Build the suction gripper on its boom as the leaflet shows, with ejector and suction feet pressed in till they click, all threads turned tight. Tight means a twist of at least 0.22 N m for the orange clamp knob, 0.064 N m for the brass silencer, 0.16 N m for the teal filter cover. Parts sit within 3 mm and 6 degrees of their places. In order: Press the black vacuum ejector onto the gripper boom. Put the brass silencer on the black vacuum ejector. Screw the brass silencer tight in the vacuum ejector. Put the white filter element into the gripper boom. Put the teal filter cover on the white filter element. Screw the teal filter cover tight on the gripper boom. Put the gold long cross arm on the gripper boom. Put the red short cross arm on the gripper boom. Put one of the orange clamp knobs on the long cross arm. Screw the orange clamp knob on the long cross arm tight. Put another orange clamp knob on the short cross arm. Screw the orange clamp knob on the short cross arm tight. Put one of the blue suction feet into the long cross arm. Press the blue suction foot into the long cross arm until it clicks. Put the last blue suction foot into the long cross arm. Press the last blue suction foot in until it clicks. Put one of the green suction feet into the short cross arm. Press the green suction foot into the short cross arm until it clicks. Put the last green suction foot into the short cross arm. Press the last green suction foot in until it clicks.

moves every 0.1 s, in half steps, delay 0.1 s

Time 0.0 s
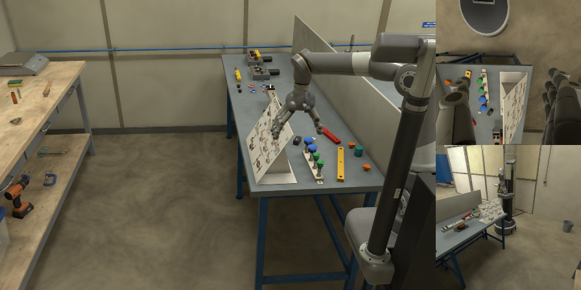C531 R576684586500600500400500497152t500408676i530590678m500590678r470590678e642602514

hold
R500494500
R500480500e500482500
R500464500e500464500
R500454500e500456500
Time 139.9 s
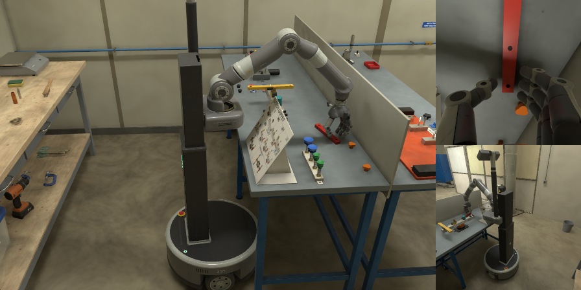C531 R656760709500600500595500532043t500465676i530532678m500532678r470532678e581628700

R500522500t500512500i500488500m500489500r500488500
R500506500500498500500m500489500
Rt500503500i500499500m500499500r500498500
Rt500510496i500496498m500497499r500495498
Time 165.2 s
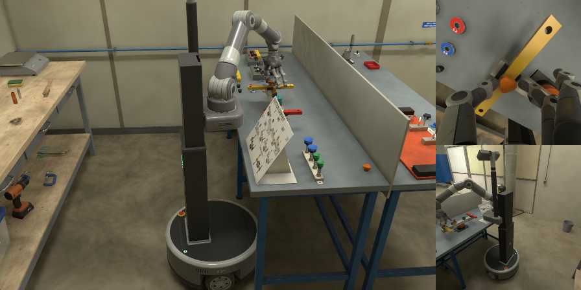C531 R581729834500600500570500429047t500464676i530606671m500534678r470610669e531617760

R500500502500396502500i500516489r500511492
R500500502500392500500i500511491r500509492
R500498502500392500500i500506495r500507494
R500500500500392500500i500503497
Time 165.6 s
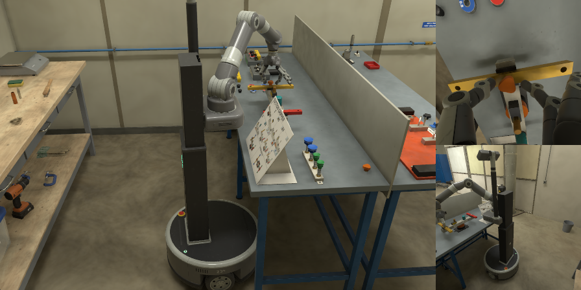C531 R581729835500600500600500492052t500462676i530621660m500536678r470621660e536617758

R500500500500394500500i500505496
R498500500500396500500r500501499
R498500500500398500500i500502498
R500500500500398502500
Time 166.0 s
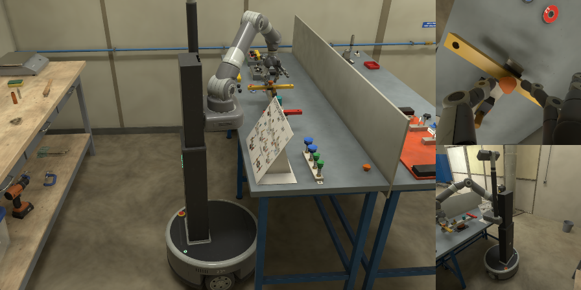C531 R581729835501600500566500575052t500461676i530625657m500536678r470624657e542617754

R500500500500398502500
R500500500500398500500
R498498500500398500500
R498498500500398500500
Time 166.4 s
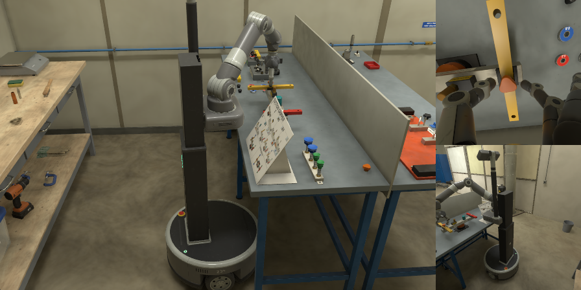C531 R581729835500600500503500600052t500461676i530624657m500536678r470624657e546618752

R500500500500398500500
R498502500500398500500
R498500500500398500500
R498500500500398500500
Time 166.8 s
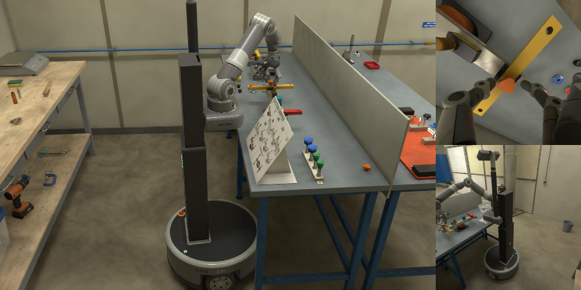C531 R581729835500600500424500565052t500461676i530624657m500536678r470624657e553620749

R498500498500398500500
R498500498500398500500
R498500498500412500500t500506500m500494500
R498500500500452500500t500512500m500488500
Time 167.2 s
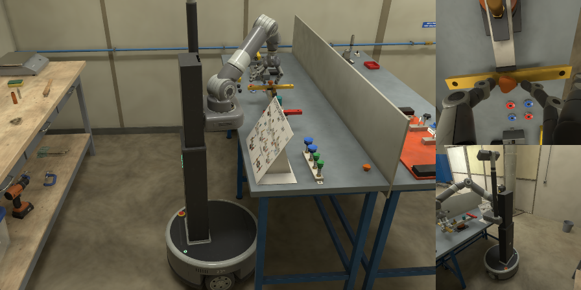C531 R580729834500600500400500495050t500462676i530624657m500535678r470624657e557621746

R500500500500486500500t500512500m500488500
Rt500502499m500497499
Rt500510497i500496503m500486495r500496503
Rt500519493i500493506m500470488r500493506
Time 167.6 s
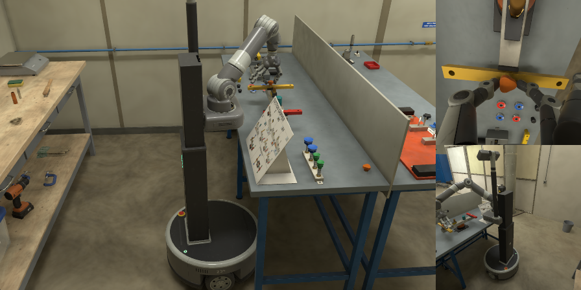C531 R580729835500600500401500488033t500470676i530624657m500527678r470624657e557622746

Rt500529488i500492506m500458479r500492506
R500498500500514500500i500492506r500492506
R500498500500552500500i500492506m500460480r500492506
R500498502500588500500t500527489i500492505r500492505
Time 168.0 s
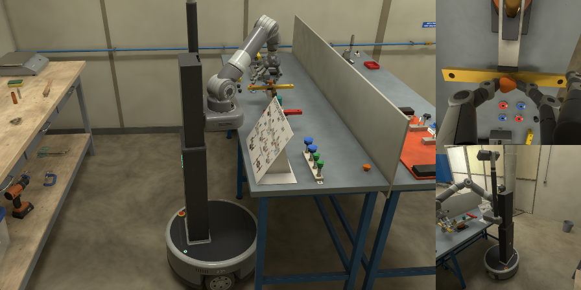C531 R580729835500600500400500506028t500473675i530614666m500524677r470614665e556621747

R500498502500602500500i500492505m500461481r500492505
R500498502500604500500i500492505r500492505
R500498502500604500500i500492505r500492505
R500498502500602500500i500492505r500492504
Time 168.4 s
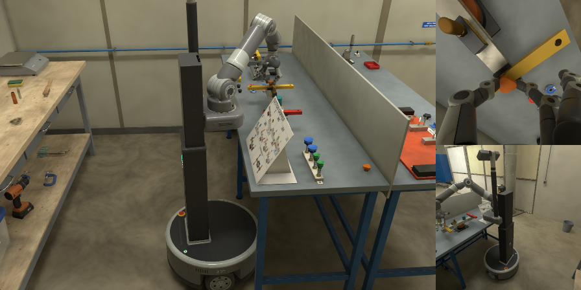C531 R581729835500600500435500576028t500473675i530604672m500524677r470604671e552619750

R500498502500602500500i500492504r500492504
R500498500500602500500t500526490r500493503
R500498500500602500500
R500498500500602500500i500498501
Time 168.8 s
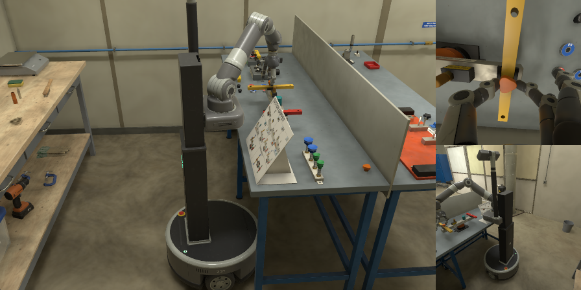C531 R581729835500600500499500600028t500473675i530597676m500524677r470596675e548618752

R500498500500604500500
R500498500500604500500
R500498500500602500500
R500498500500602500500
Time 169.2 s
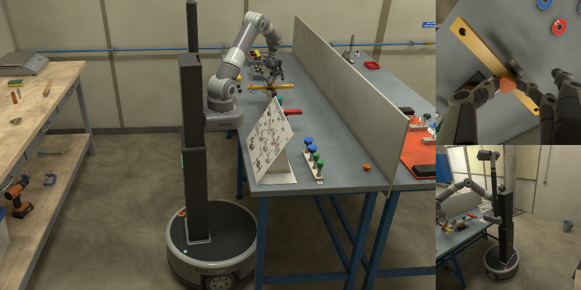C531 R582729835500600500571500571028t500473675i530595676m500524677r470595676e543617754

R500498500500604500500
R500498500500606500500m500462482
R500498500500608500500
R498498500500608500500
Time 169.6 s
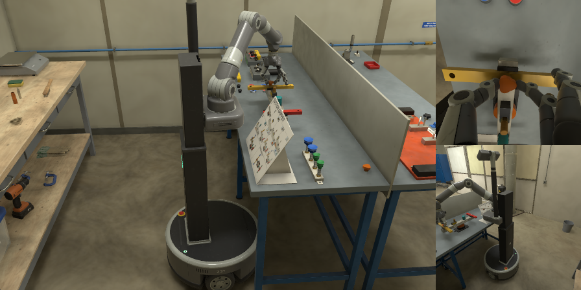C531 R582729834500600500600500497028t500473675i530595676m500524677r470595676e538617757

R498498500500608500500
R498498500500608500500
R500498500500582500500t500513496m500480493
R500498502500538500500t500499500m500499500
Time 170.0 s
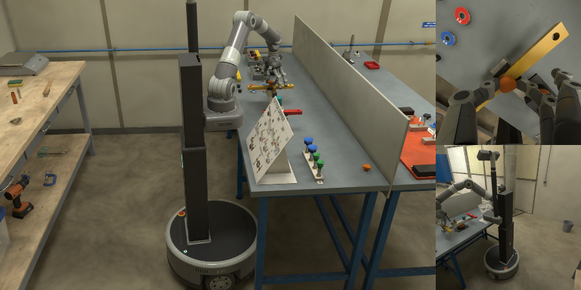C531 R581729834499600500567500425028t500473675i530595676m500524677r470595676e531617760

Rt500498500m500501500
Rt500497500m500502500
Rt500496500m500502500
Rt500492500i500508496m500507500r500509496
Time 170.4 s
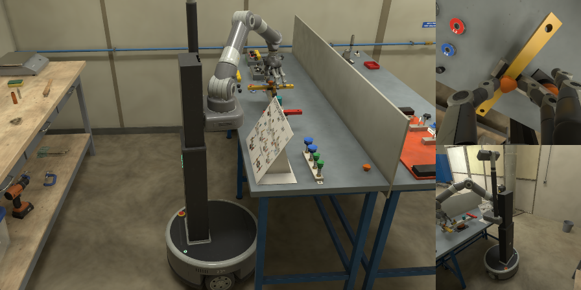C531 R581729834499600500559500420035t500470675i530595676m500528678r470595676e530617761

R502500498500474500500i500517491m500509500r500516492
R502500500500430500500t500494500i500517490r500521488
R502500502500400500500i500516489m500503500r500518488
R500500502500392500500i500513490r500513490
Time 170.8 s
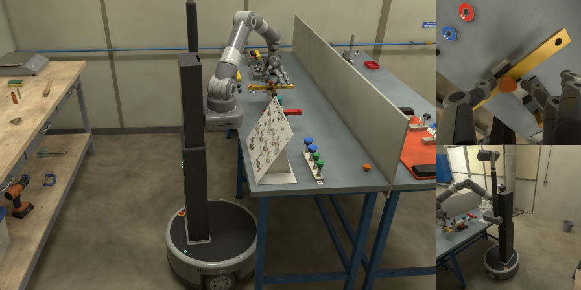C531 R581729834500600500589500454051t500463675i530613666m500537678r470616664e534617760

R498500502500392500500i500511491r500508493
R498498500500392500500r500505496
R498500500500392500500
R500500500500394500500i500502499r500501499
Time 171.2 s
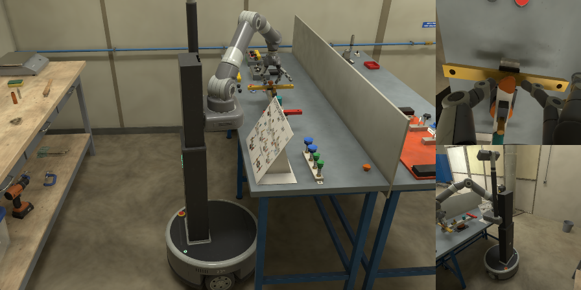C531 R581729835500600500597500526051t500462675i530623658m500537678r470624657e538617757

R500500500500398500500
R500500500500398500500
R498500500500398502500
R500500500500398502500
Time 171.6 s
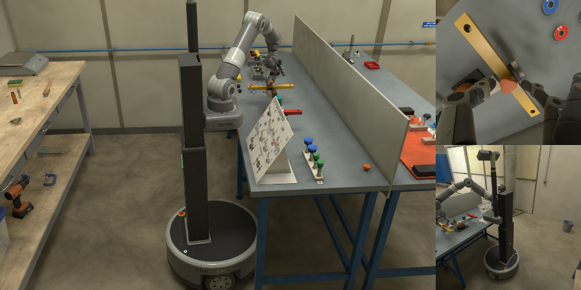C531 R581729835500600500539500592051t500462675i530625657m500537678r470624657e544617753

R500500500500398500500
R500500500500398500500
R498500500500396500500
R498500500500396500500
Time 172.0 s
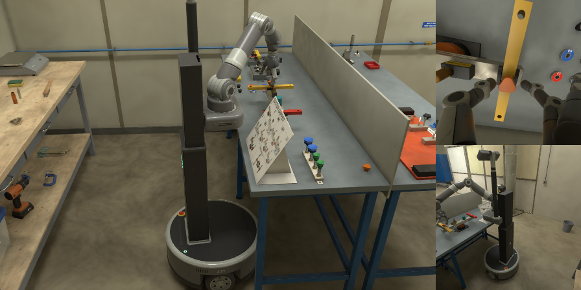C531 R581729835500600500461500592051t500462675i530625657m500537678r470624657e550619750

R498500500500398500500
R498498500500398500500
R498500500500398500500
R498500498500398500500
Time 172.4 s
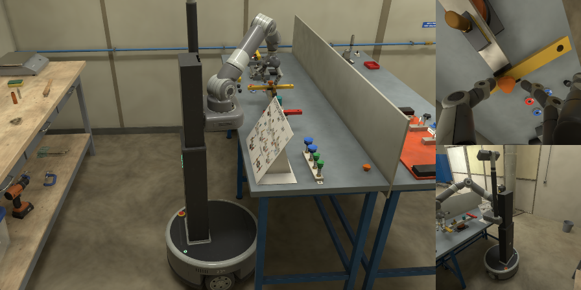C531 R580729835500600500407500536051t500462675i530625657m500537678r470624657e554620748

R498500498500400500500t500502500m500498500
R498500498500434500500t500510500m500489500
R500500498500476500500t500511500m500488500
R500500500500496500500t500511500m500488500
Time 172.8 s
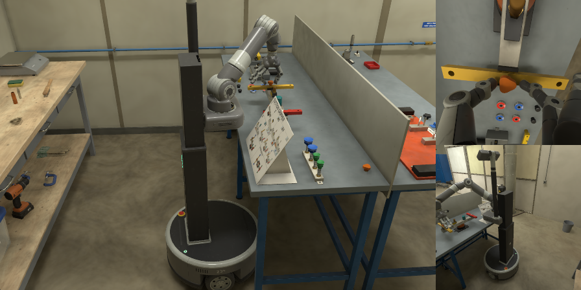C531 R580729834500600500401500487041t500467675i530625657m500531678r470624657e557621746

Rt500505499i500499501m500492498r500499501
Rt500514495i500495504m500478491r500495505
Rt500523490i500493506m500464482r500493506
R500500500500504500500t500525490i500493506m500462482r500492506
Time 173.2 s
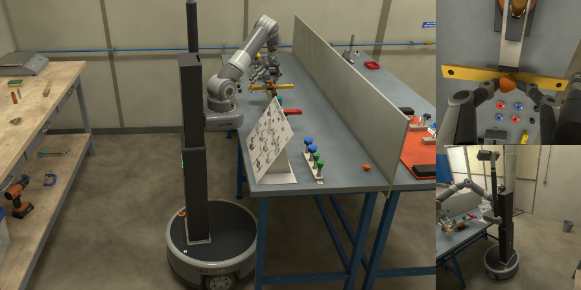C531 R580729834500600500401500486029t500472675i530622660m500525677r470622659e557622746

R500498500500534500500t500527490i500492506m500461481r500492506
R500498502500574500500t500527489i500492506m500460480r500492506
R500498502500596500500i500492506r500492505
R500498502500602500500i500492505r500492505
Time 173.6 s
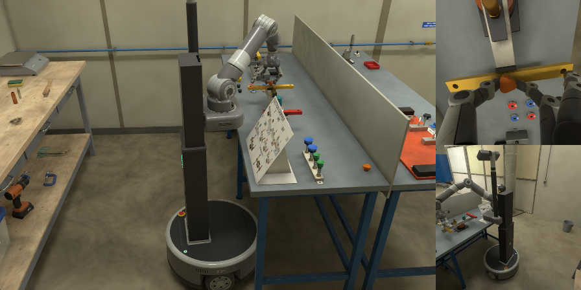C531 R580729835500600500403500524028t500473675i530613667m500524677r470612667e556621747

R500498502500604500500t500526490i500493505m500460481r500492505
R500498502500604500500m500461481r500492505
R500498502500604500500i500496502r500492504
R500498502500604500500i500502499
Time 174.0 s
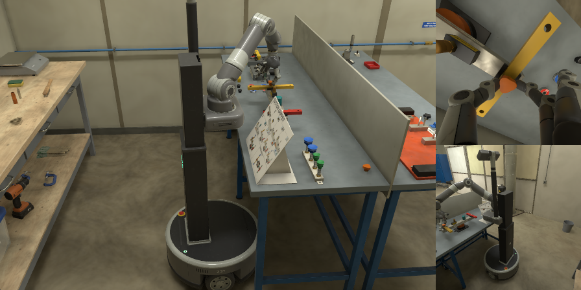C531 R581729835500600500450500587028t500473675i530606672m500524677r470602673e551619750

R500498502500602500500i500502498r500496502
R500498500500602500500t500526490i500499500m500462482r500496502
R500498500500604500500
R500498500500604498500t500525490i500495503
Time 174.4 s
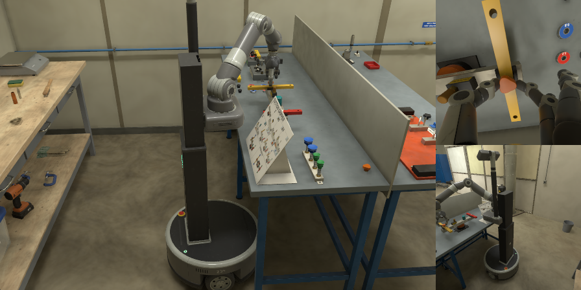C531 R581729835500600500537500593028t500473675i530604672m500524677r470595676e545618754

R500498500500604498500i500495503
R500498500500602500500
R500498500500602500500
R500498500502604500500
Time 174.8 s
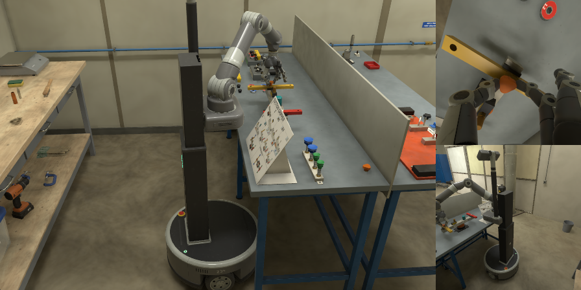C531 R582729834500600499592500538028t500473675i530599675m500524677r470595677e539617757

R500498500502604500500
R498498500500604500500
R498498500500608500500
R498498500500608500500
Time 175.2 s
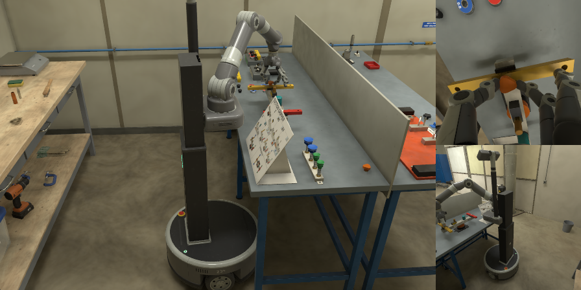C531 R581729834499600500591501458028t500473675i530599675m500524677r470595677e534617759

R498498500500602500500t500520493m500469487
R498498500500566500500t500508497m500487496
R500498502500524500500t500499500m500501500
Rt500498500m500501500
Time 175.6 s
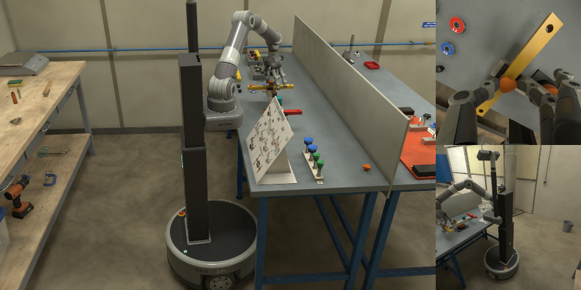C531 R581729834499600500559500419031t500472675i530599675m500526678r470595677e530617761

Rt500497500m500502500
Rt500496500m500502500
R500500498500494500500t500491501i500512493m500509500r500514493
R500500500500458500500i500515491m500510500r500517491
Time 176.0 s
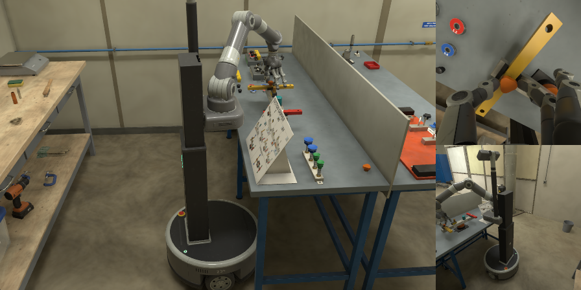C531 R581729834499600500561500420039t500468675i530601674m500530678r470598675e530617761

R502500500500414498500i500514491m500506500r500517490
R502500502500394500500i500509493r500513491
R500500502500392500500i500506495r500511492
R498500500500392500500i500506495r500509492
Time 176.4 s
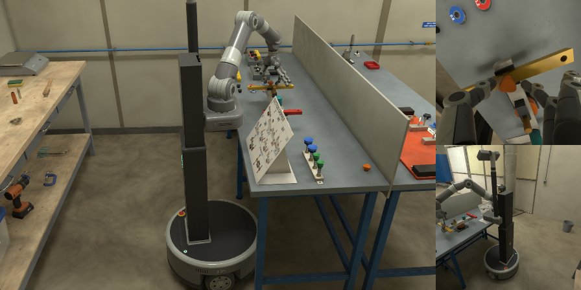C531 R581729834500600500596500472051t500462676i530614666m500537678r470616664e534617759

R498500500500392500500r500506494
R498500500500394500500i500504496r500505496
R500500500500396500500i500505496r500503497
R500500500498398500500r500503497
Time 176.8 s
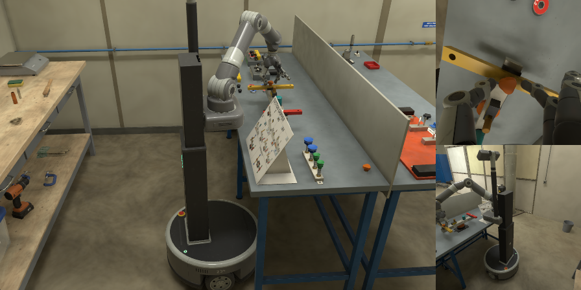C531 R581729835500600500585500552051t500462676i530615665m500537678r470620661e539617756

R500500500498398500500r500505496
R498500500500398500500i500505496r500503497
R500498500500398500500i500505495
R500498500500396500500r500505496
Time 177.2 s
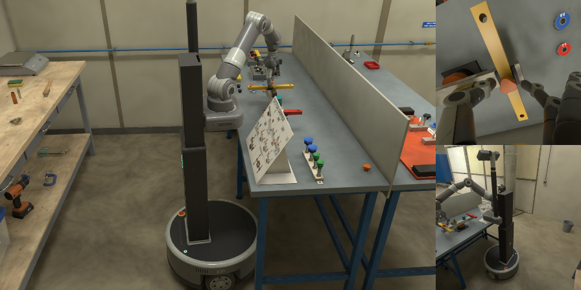C531 R581729835501600500523500597051t500462676i530621660m500537678r470619662e545617753

R500500500500396502500i500504496r500503497
R498502500500398502500i500503497
R498500500500398500500i500503497r500505496
R498500500500398498500r500503497
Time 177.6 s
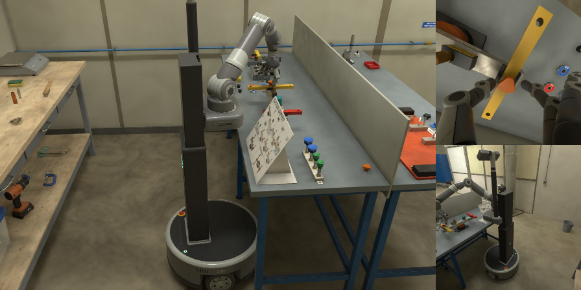C531 R581729835500600500446500584051t500462676i530620661m500537678r470617664e550619750

R498500500500398500500i500503497
R498500500500398500500i500503497r500505496
R498500498500398500500i500503497r500504497
R496500497500410500500t500506500i500507494m500494500r500508493
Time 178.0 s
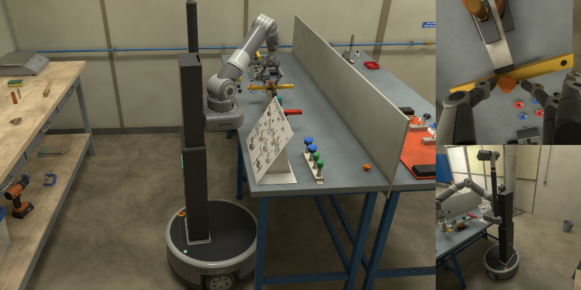C531 R580729835500600500402500520051t500462676i530618663m500537678r470618663e555621748

R498500500500450500500t500512500m500488500
R500500500t500512500m500488500
R500500500500500500500t500502499m500498499r500501499
Rt500508497i500499501m500488496r500497503
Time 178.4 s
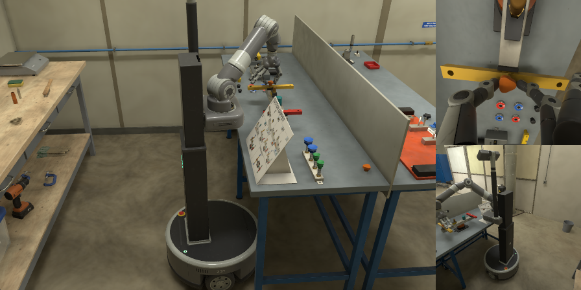C531 R580729835500600500401500487033t500471676i530625657m500527678r470625657e557622746

Rt500517494i500495505m500475490r500493506
Rt500527489i500491508m500463482r500493506
R500498500500514500500t500528488i500491507m500462481r500492506
R500498500500552500500t500526490i500492506m500465484r500492506
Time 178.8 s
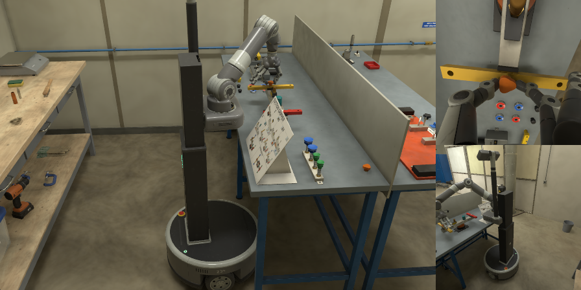C531 R580730835500600500400500492028t500472675i530617664m500524676r470617663e557622746

R500498502500588500500t500520493i500492506m500473489r500492506
R500496502500602500500t500516495i500492505m500478492r500492505
R500496502500604500500t500520493i500492505m500472489r500492505
R500498502500604500500t500524491m500468486r500493504
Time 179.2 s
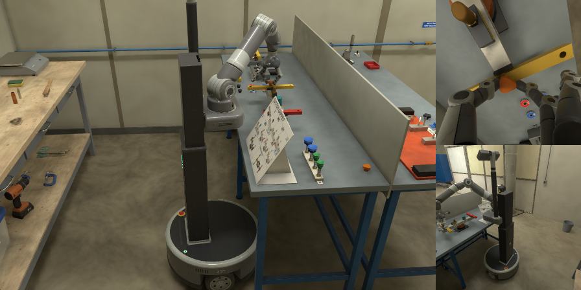C531 R580730835500600500421500561029t500472675i530607671m500524677r470607670e553620749

R500498502500604500500t500528489i500494503m500462482r500493504
R500498500500602500500t500529488m500461481r500494503
R500498500500602500500i500495503r500495502
R500498500500604500500i500495502r500496502
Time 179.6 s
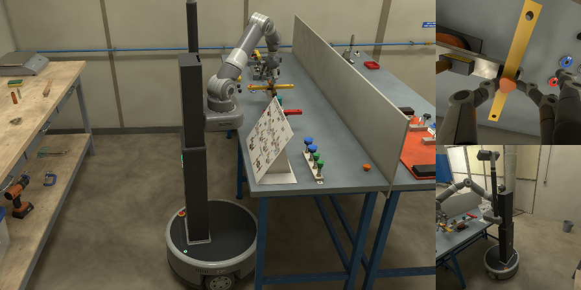C531 R581730835500600500488500599028t500473675i530601674m500524677r470599674e548619752

R500498500500604500500r500496502
R500498500500602500500
R500498500500602500500i500497501
R498498500500604500500
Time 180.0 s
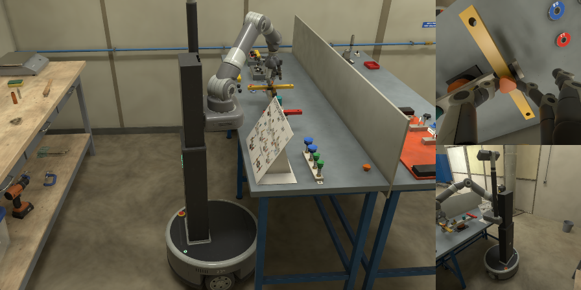C531 R582730835500600500563500578028t500473675i530596675m500524677r470596676e543618755

R498498500500604500500
R498498500500602500500
R498498500500602500500
R498498500500604500500
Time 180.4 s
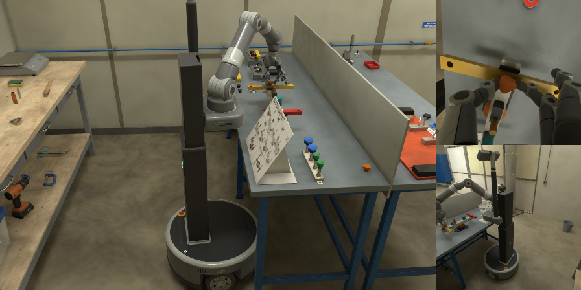C531 R582730834500600500600500509028t500473675i530595676m500524677r470596676e537617757

R498498500500606500500e480498510
R498498500500608500500t500527489m500462482r500499500
R498498500500608500500
R498498502500588500500t500515495m500478492
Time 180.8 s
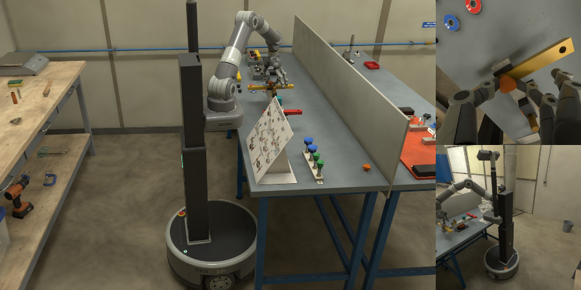C531 R581730834500600500580500441028t500473675i530595676m500524677r470595676e534617759

R500498502500544500500t500501500m500497500r500501500
Rt500498500m500501500
Rt500497500m500502500
Rt500497499m500502499
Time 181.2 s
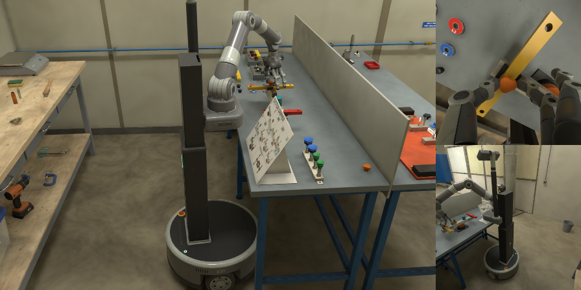C531 R581729834500600500559500419033t500471676i530595676m500527678r470596676e531617761

R500500500t500493500i500507497m500506500r500507496
R500500500500478500500t500492500i500516491m500509500r500516491
R500500500500434500500i500517491r500520487
R500500500500402500500i500516490m500504501r500516489
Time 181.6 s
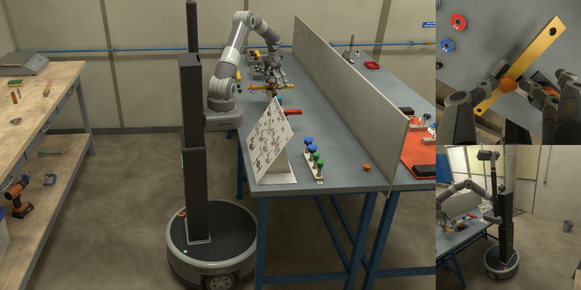C531 R581730834500600500570500428046t500465675i530605671m500534677r470606671e531617761

R502500502500392500500i500514490r500514490
R500500502500392500500i500511491r500509493
R498500500500392500500i500508494r500506495
R498498500500394500500
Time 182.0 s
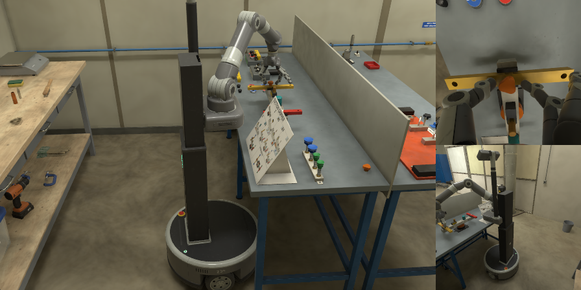C531 R581730835500600500600500503051t500462675i530621660m500536678r470622659e537617758

R498498500500396500500i500502498
R500500500500396502500
R500500500500398502500
R500500500500398500500
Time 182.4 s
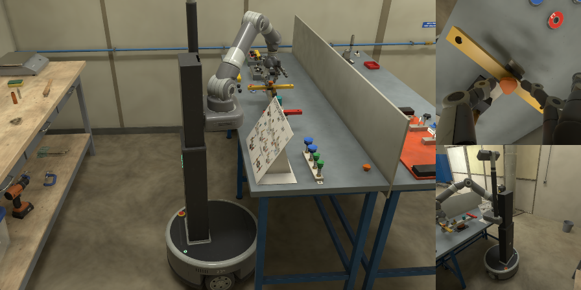C531 R581729835500600500558500581051t500462675i530624657m500536678r470624657e544617754

R500500500500398500500
R500500500500398500500
R500500500500398500500
R498500500500398500500
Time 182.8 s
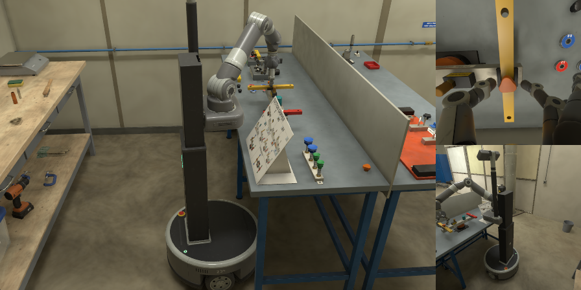C531 R581729835500600500482500598051t500462675i530624657m500536678r470624657e549618751

R498500500500398500500
R498500500500398500500
R498500500500396500500
R498500500500396500500
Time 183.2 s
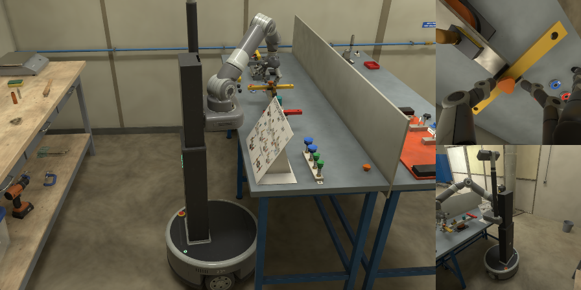C531 R580729835500600500423500564051t500462675i530624657m500536678r470624657e552620749

R498500500500398500500
R498500498500400500500t500501501m500498500
R498500498500430500500t500509501m500490500
R498500498500472500500t500511501m500488500
